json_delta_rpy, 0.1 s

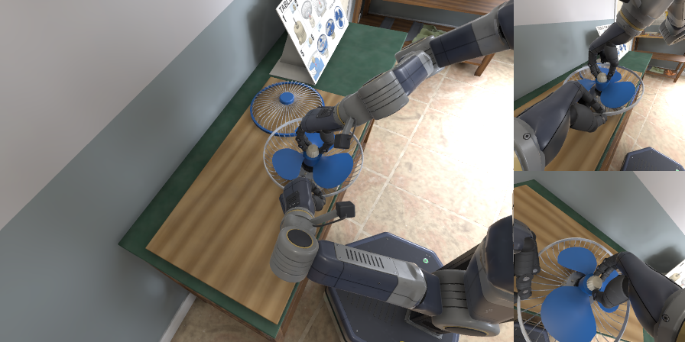R 411 -18 166, 0 0 -100, 100 -6 0, 22, tips 11 30 123, 24 68 125, 6 65 125, -10 43 56, -22 41 51. L 351 92 148, -27 -54 -80, -76 63 -17, 0, tips 15 -37 124, 17 -50 125, 6 -45 63, -10 -43 56, -22 -41 51. Base. Camera 270 418 757, 34 -44 -83, -87 -48 -10

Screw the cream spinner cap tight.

{"right": {"position": {"x": 0.0, "y": 0.2, "z": 0.6}, "grip": 0.09, "thumb": {"thumb_x": -6.1, "thumb_y": -6.2, "thumb_z": 1.7}, "index": {"index_x": 1.0, "index_y": 5.1, "index_z": 1.0}, "middle": {"middle_x": 0.0, "middle_y": 2.1, "middle_z": 0.6}, "ring": {"ring_x": 0.3, "ring_y": -1.3, "ring_z": 0.2}}, "left": {"position": {"x": -0.1, "y": 0.2, "z": 0.9}, "thumb": {"thumb_x": -1.6, "thumb_y": 7.6, "thumb_z": 2.1}, "index": {"index_x": -0.9, "index_y": -4.9, "index_z": 1.4}, "ring": {"ring_x": 0.1, "ring_y": 1.3, "ring_z": 0.2}, "little": {"little_x": -0.3, "little_y": 0.0, "little_z": 1.3}}}
